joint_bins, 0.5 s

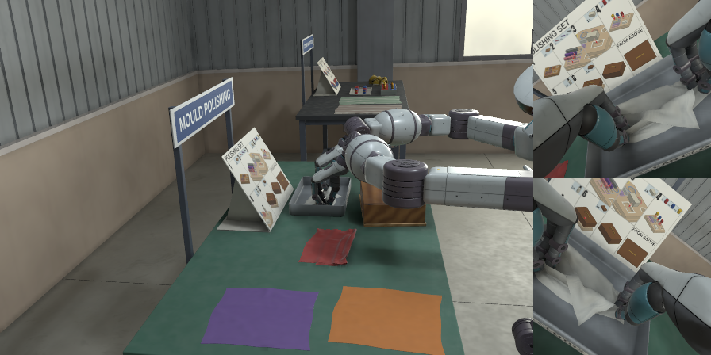R joints 119 66 -82 93 71 -59 27, 848 -440 26, 0 -1 -100, 100 7 0, 0, tips 22 50 154, 31 67 155, 6 61 155. L joints 127 1 -92 76 55 -82 82, 835 -252 25, 0 0 -100, -100 -6 0, 0, tips 21 -46 154, 32 -63 155, 6 -60 154. Torso joints 293. Base. Camera 627 1549 733, 22 -92 -31, -98 -21 -6

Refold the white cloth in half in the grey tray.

133 127 132 127 133 118 127 0 128 128 128 128 128 128 128 128 128 132 129 134 129 132 124 125 0 128 128 128 128 128 128 128 128 128 128 128 128 128
